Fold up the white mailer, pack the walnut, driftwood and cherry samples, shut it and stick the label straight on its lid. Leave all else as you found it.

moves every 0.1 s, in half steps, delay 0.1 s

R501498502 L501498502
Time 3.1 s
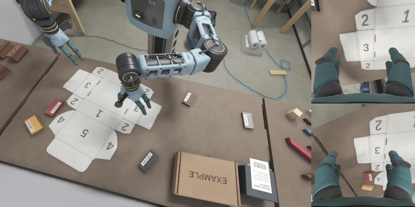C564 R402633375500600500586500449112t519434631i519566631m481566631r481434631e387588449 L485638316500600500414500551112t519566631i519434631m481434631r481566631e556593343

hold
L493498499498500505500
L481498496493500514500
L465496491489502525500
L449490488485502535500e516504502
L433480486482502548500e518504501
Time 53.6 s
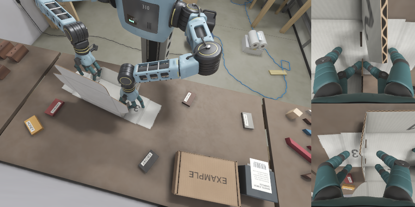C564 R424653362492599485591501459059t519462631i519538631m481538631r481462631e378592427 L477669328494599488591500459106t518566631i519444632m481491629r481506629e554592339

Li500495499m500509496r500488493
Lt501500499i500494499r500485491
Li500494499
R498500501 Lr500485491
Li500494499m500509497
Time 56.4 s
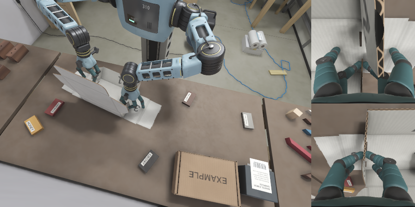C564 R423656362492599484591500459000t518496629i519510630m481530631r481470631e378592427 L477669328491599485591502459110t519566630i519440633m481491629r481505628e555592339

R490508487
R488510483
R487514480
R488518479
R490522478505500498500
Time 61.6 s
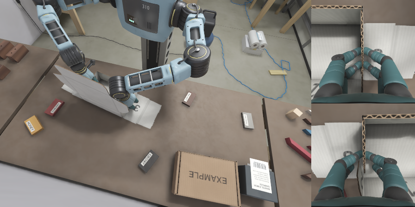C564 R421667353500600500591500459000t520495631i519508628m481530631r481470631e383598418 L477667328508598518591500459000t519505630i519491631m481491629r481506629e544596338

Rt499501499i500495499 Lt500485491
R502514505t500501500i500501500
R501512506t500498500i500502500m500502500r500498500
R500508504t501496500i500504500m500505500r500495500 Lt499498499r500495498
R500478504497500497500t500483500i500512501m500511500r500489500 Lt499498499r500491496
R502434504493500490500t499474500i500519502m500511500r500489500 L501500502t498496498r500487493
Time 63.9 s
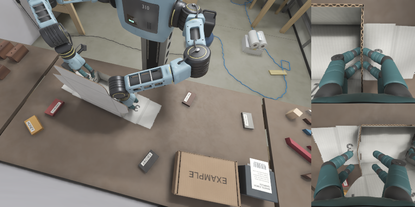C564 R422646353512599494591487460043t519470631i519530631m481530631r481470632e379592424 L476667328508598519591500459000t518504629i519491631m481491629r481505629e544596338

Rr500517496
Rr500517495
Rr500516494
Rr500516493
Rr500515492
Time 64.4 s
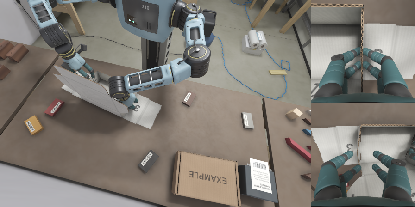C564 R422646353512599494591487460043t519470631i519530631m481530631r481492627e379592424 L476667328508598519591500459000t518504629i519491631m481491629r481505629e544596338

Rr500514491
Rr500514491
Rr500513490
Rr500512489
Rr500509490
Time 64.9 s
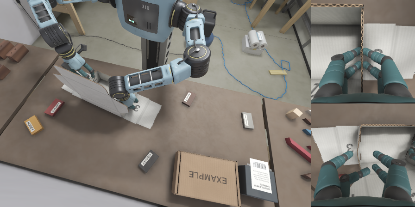C564 R422646353512599494591487460043t519470631i519530631m481530631r481513614e379592424 L476667328508598519591500459000t518504629i519491631m481491629r481505629e544596338

Rr500506492
Rr500504493
R479502512497500493500r500502494 L503502501499500507500
R440506527491500480500r500501494 L504502500499498522500
R402508541485502467500r500501494 L505502502500496535500
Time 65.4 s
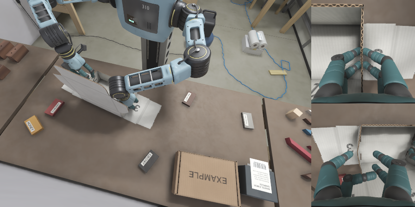C564 R420646354514599493590484460043t519470631i519530631m481530631r481521602e377593429 L477667328506598518591502459000t518504629i519491631m481491629r481505629e547596338

R381508548483502462500r500501494e461528618 L505502502501496541500
R376512551482500460500r500501494 L505502502500496544500
R376512551482500460500r500500494 L508504503500496544500
R388524548480500461500r500500494 L510504502501496548500
R406544540479500459500r500500494 L510504502507496550500
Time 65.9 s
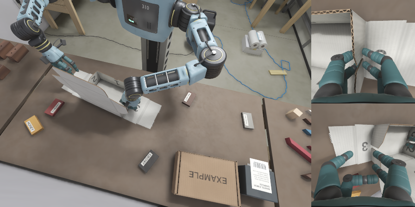C564 R395648364542589481581454464043t519470631i519530631m481530631r481522593e371600452 L477667328476595517588529461000t518503628i519490631m481490630r481504628e564599340

R435566527480500461500r500500494 L509502500512496552500
R465582515484500463500r500500494 L508502499516498550500
R487574506489500474500 L506502499513498540500
R499546503 Lt501501501r500497498
R501520502496502495500 L503500501t501501502m500511496r500495497
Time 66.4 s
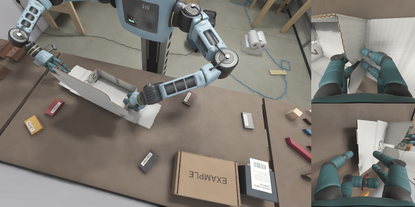C564 R385662368564572472565430471043t519470631i519530631m481530631r481521586e371607455 L477667328446581524574559467000t518502628i519489632m481489631r481504628e576606345

Lt501501502m500510496r500492495
L501500502502500504500t500498502r500489494
Lt500496501r500486493
Lt499495500m500509497
hold
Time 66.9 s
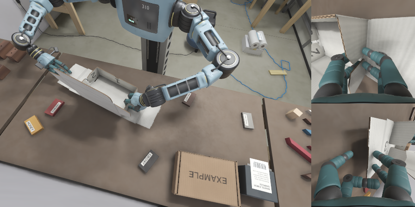C564 R385663368564571470564429471043t519470631i519530631m481530631r481521585e371607456 L477667328444579525572561468000t519504630i519489632m481489631r481504628e576606345

hold
hold
R525492491490498478500 L501502502497500499500
R546484481482498460500 L499504503494500492500
R546482480481500458500 L492506506485500467500e458472479
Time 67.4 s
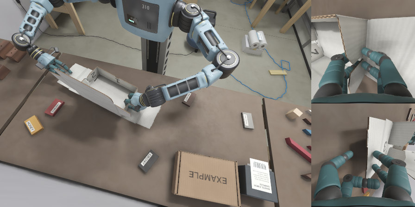C564 R388662366571562468557422475043t519470631i519530631m481530631r481522585e371608455 L478667328446581524573559467000t519503630i519488632m481488631r481503628e576606345

R531482486487500471500 L486506508474500442500e418448464
R516482493493500484500 L481508511466500423500
R514484496495500489500 L481512511460500415500
R514482496496500491500 L482516508457500414500
R515476493496500491500 L484518507459500418500
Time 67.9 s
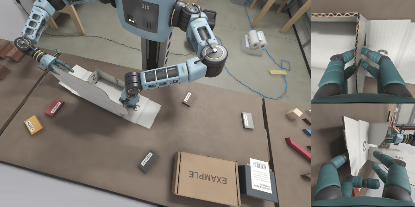C564 R393658364580549464545413480045t519468631i519530631m481530631r481522585e372610454 L475667329494600505591508458000t518503630i519490631m481489631r481503628e552594338

R520456491493500485500 L489518505468498444500
R527436488490500478500 L496518502480498470500
R538422483486500469500 L504516498491500489500
R549422478483500462500
R558430472480500456500e503510492 L504516498
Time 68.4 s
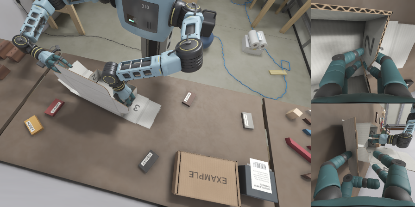C564 R399645362586532461529405487045t519468631i519530631m481530631r481522585e372611455 L474667330519598492589479459000t518509633i519496628m481489631r481505629e536591339

R565440469479502453500e504516489
R573454467480502456500
R579468465482500460500
R580484462485500467500
R575498467489500474500
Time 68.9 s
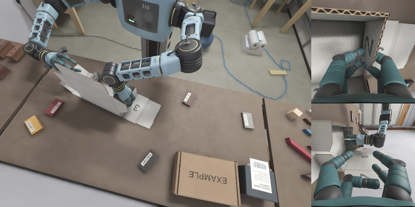C564 R414635355591499459499400501044t519470631i519530631m481530631r481522585e373615450 L474668330519598492589479459000t518510633i519497628m481490631r481505629e536591339

R554502478
hold
R509500496
hold
hold
hold
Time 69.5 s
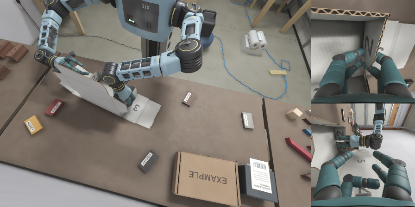C564 R420635352591492459493400504043t519470631i519530631m481530631r481522585e374618448 L474668330519598491589479459000t518510633i519497628m481490631r481505629e536591339

hold
hold
R504500498499500498500
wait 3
R478502510512500527500
R457502521524500555500
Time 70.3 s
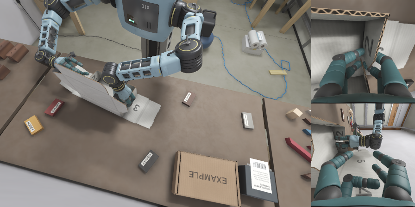C564 R421635352591492459492400504043t519470631i519530631m481530631r481522585e374618448 L474668330519598491589479459000t518510633i519497628m481490631r481505629e536591339

R439502530533502573500
R435504531537502578500
R434508529538502580500
R436514529538502580500
R442522526537502582500
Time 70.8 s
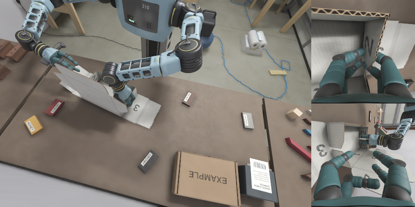C564 R408638358580548464543412480043t519470631i519530631m481530631r481522585e371604454 L474668330519598491589479459000t518510633i519497628m481490631r481505629e536591339

R445532524538502581500
R451540522538500581500
R455542518536500576500e504464465
R470530511524500555500e503474472
R485516507514500531500
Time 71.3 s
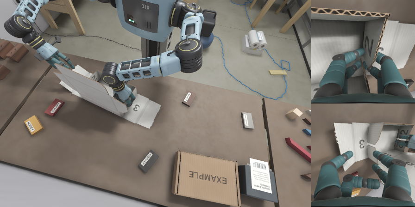C564 R395647364539590481582457462043t519470631i519530631m481530631r481522585e371596450 L474668330519598491589479459000t518510633i519497628m481490631r481505629e536591339

hold
hold
hold
hold
R488516508491498480500 L504508498498500496500
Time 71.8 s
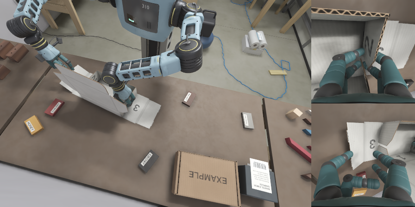C564 R394648364531594485585466460043t519470631i519530631m481530631r481522585e371596449 L474668330519598491589479459000t518510633i519497628m481490631r481505629e536591339

R475532518482498460500 L504504498495500494500
R466546522476500447500 L504502498493502490500
R468548521475502448500 L504500498492502488500
R483546512479502459500 L504498498493502484500t501492494r500496497
R501542502484502470500 L504496498492500482500t501490492r500493495
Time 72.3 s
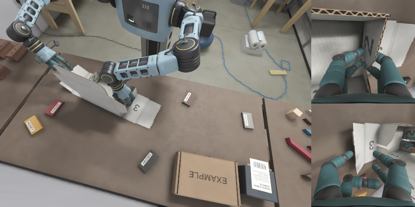C564 R389655367557578474571438467043t519470631i519530631m481530631r481522585e371602457 L474667330525596488587472459000t518509633i519496629m481490631r481505629e532590340

R515540495488500479500 L504496498492500482500r500489493
R519536494493500484500 L502496499490500483500t501484489m500507498r500485492
R515524495 L503496501t501478486
Lt501477486
hold
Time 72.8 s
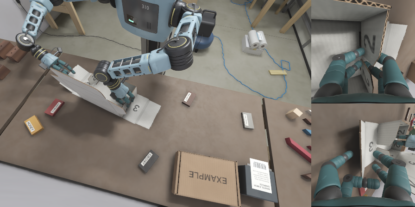C564 R391663366567567469561426472043t519470631i519530631m481530631r481522585e371606456 L474667329536592483583460461000t520509630i519496628m481491631r481507629e527590341

L503498501499500498500
R503500501
hold
hold
hold
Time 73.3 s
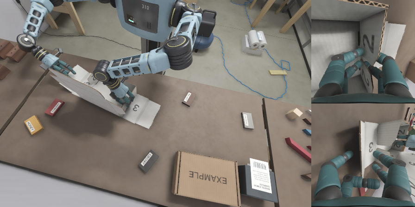C564 R391663366567567469561426471043t519470631i519530631m481530631r481522585e371606456 L474666329536592483583460461000t520508630i519495628m481491631r481507629e527590341

R503498503 L505502502
hold
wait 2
Rt500508500i500492500
Rt500517500i500488499
Rt500518499i500487498
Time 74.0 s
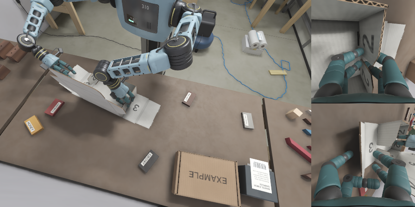C564 R391663366567567469561426471036t519474631i519526631m481530631r481522585e371606456 L475667329536592483583460461000t520508630i519495628m481491631r481507629e527590341

Rt500518498i500487498
Rt500513498i500488498
Rt500508498i500488497
Rt500506498i500488497
Rt499507497i500488496
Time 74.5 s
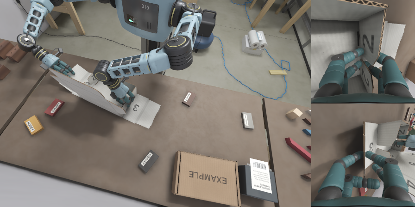C564 R391663366567567469561426471000t519495630i519511629m481530631r481522585e371606456 L475667329536592483583460461000t520508630i519495628m481491631r481507629e527590341

Rt499509496
Rt499511495i500489496
Rt499512494
Rt500513493
Rt500514491
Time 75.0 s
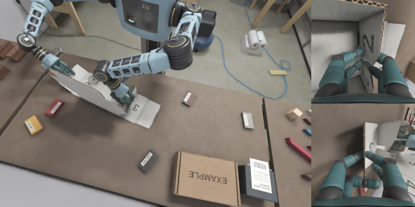C564 R391663366567567469561426471000t518497629i519510630m481530631r481522585e371606456 L475667329536592483583460461000t520508630i519495628m481491631r481507629e527590341

hold
R504494500
R506486499500500504500
R510480498501500508500
R512476497504500509500
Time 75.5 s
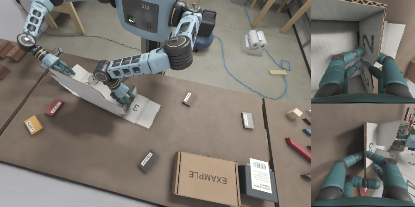C564 R392662366566568469562427471000t518498628i519511631m481530631r481522585e371605457 L475667329536592483583460461000t520508630i519495628m481491631r481507629e527590341

R514474496504500509500
R514474496504500509500
R514472496505500511500
R517472494507500515500
R519470494507500516500
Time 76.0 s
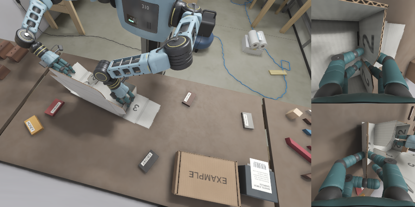C564 R394657365561574471567433469000t518498628i519512631m481530631r481522585e371603456 L475667329536592483583460461000t520508630i519495628m481491631r481507629e527590341

R520470491509500516500
R520470491509500516500
R521472493507500516500
R523472492507500516500
R525472491507498516500
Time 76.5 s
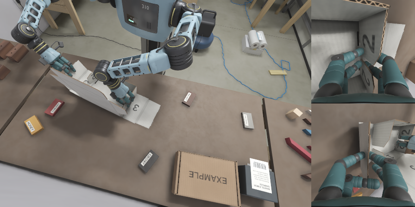C564 R398651364551582476575443465000t518499628i519512631m481530631r481522585e371600453 L475667329536592483583460461000t520508630i519495628m481491631r481507629e527590341

R526474490507500516500
R526474489507500516500
R523478492506500513500
hold
hold
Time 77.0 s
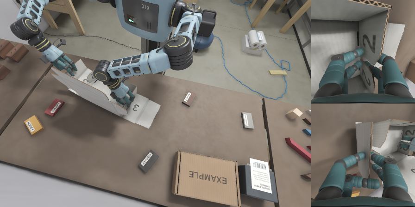C564 R402646361542589480581454463000t518499627i519512631m481530631r481522585e371597449 L475667329536592483583460461000t520508630i519495628m481491631r481507629e527590341

hold
hold
R514492496502500505500 L503502501
R523486492505500511500 L503504501
R531482486507500516500e507478466 L503506501
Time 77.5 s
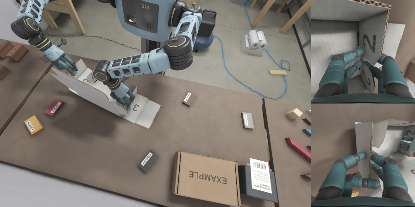C564 R404645361539590482582457462000t518499627i519513631m481530631r481522585e371596447 L475667329536592483583460461000t520508630i519495628m481491631r481507629e527590341

R533482485507500516500 L503508501
R533482485507500516500 L503510501500500500500
R535484485507500515500 L503510501501500502500
R537486484507500515500 L503514501
R538488483506500513500t501498502 L503516501502500504500
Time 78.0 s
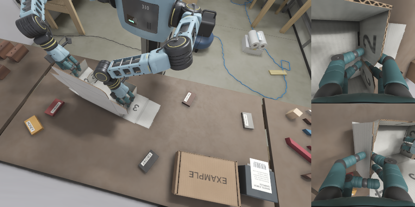C564 R410642358527595487587470460000t518499627i519513632m481530631r481522585e373592438 L474667329535592483583461461000t520508630i519495627m481491630r481507629e527591341

R538490483505500511500t501496503 L504516500502500505500
R538492483504500509500t502495504 L504512500503500507500
R538494483503500507500t501499502 L504512500504498509500
R540496482502500505500t501502500 L504512500505498511500
R543496483502500504500t500506498 L505512502506500513500
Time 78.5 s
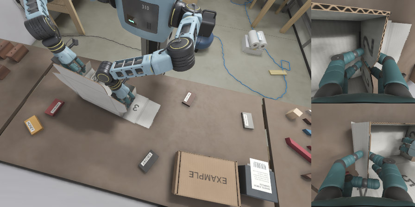C564 R417641354520597490589477459000t519494631i519510631m481530631r481522585e377589430 L474668329530594485585467460000t519508629i519495628m481491630r481507629e530591340

R541498484502500504500 L506510499507500510500
R530500489 L504510500506500508500
hold
hold
hold
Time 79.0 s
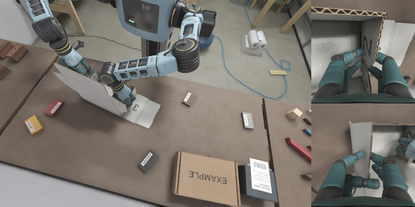C564 R422640352518598491589480459000t519495630i519512632m481530631r481522585e379588426 L474668329524596488587473459000t519508629i519495628m481491631r481506629e533591339

hold
L505510502
Rt500486501i500509500
Rt500485500i500508499
Rt500487498i500507498
Rt500487497i500509499
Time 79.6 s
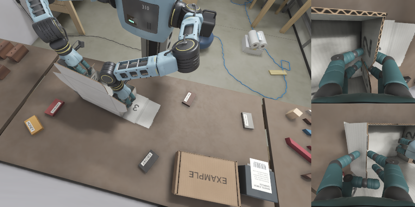C564 R423641352519598491589479459020t519482630i519518631m481530631r481522585e379588426 L474668329524596488587473459000t519508629i519495628m481491631r481506629e534591339

Rt500485498i500512500
Rt500479500i500510501
Rt500478501i500506501
Rt500488504
Rt500498504
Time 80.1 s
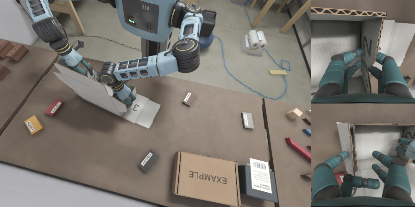C564 R423640352519598491589479459058t519455630i519529631m481530631r481522585e379588426 L474668329524596488587473459000t519508629i519495628m481491631r481506629e534591339

hold
hold
hold
hold
Rt500488498
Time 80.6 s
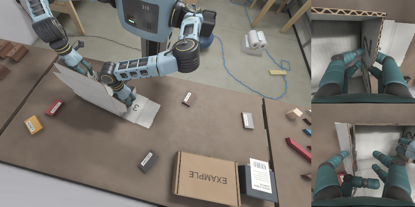C564 R422640352519598491589479459056t519457633i519529631m481530631r481522585e379588426 L474668329524596488587473459000t519508629i519495628m481491631r481506629e534591339

Rt500508499
Rt500510500
Rt500510500
hold
Rt500501500
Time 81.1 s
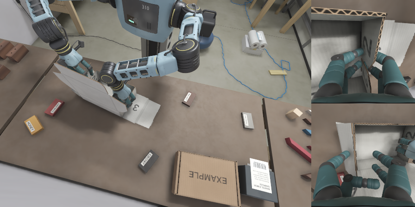C564 R422641352519598491589479459051t519463632i519529631m481530631r481522585e379588426 L474668329524596488587473459000t519508629i519495628m481491631r481506629e534591339

Rt500503500
hold
Rt500503499
Rt500503499
Rt500503499
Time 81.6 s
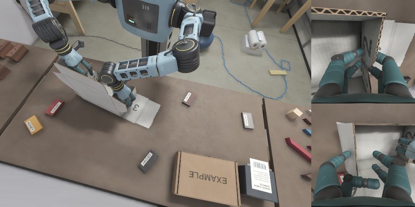C564 R422641352519598491589479459047t519466631i519529631m481530631r481522585e379588426 L474668329524596488587473459000t519508629i519495628m481491631r481506629e534591339

Rt500503500
Rt500503500
Rt500503499
Rt500503499
Rt500503499
